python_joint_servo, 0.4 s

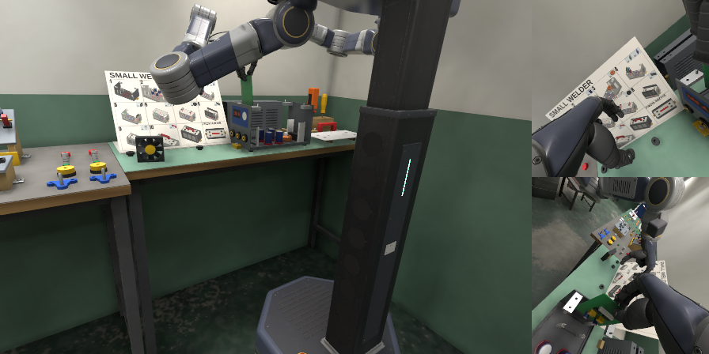R joints 10 94 -78 85 95 -64 -16, 440 124 1087, 14 -1 -99, 1 100 -1, 0, tips 15 40 124, 24 53 125, 7 52 126, -10 42 56, -22 42 51. L joints 72 65 -65 114 56 -89 27, 466 305 1038, 0 0 -100, -100 1 0, 60, tips 15 -10 124, 24 -84 125, 6 -84 125, -10 -41 66, -21 -40 59. Torso joints 598. Base. Camera -550 689 1104, 78 -53 -34, -55 -83 5
right.servo_j([0.170, 1.639, -1.366, 1.490, 1.656, -1.125, -0.283])
right.gripper.move(0.000)
right.move_thumb(0.015, 0.040, 0.124)
right.move_index(0.024, 0.053, 0.125)
right.move_middle(0.007, 0.052, 0.126)
right.move_ring(-0.010, 0.042, 0.056)
right.move_little(-0.022, 0.042, 0.051)
left.servo_j([1.256, 1.136, -1.131, 1.994, 0.979, -1.553, 0.464])
left.gripper.move(0.060)
left.move_thumb(0.015, -0.010, 0.124)
left.move_index(0.024, -0.084, 0.125)
left.move_middle(0.006, -0.084, 0.125)
left.move_ring(-0.010, -0.041, 0.066)
left.move_little(-0.021, -0.040, 0.059)
torso.move(0.598)
base.move(0.000, 0.000, 0.000)

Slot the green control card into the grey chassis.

right.servo_j([0.184, 1.571, -1.443, 1.519, 1.596, -1.041, -0.284])
right.move_thumb(0.016, 0.053, 0.119)
right.move_index(0.022, 0.047, 0.123)
right.move_middle(0.006, 0.046, 0.123)
right.move_ring(-0.010, 0.043, 0.056)
right.move_little(-0.021, 0.042, 0.051)
left.servo_j([1.255, 1.142, -1.125, 1.993, 0.987, -1.558, 0.464])
left.move_thumb(0.015, -0.009, 0.124)
torso.move(0.596)
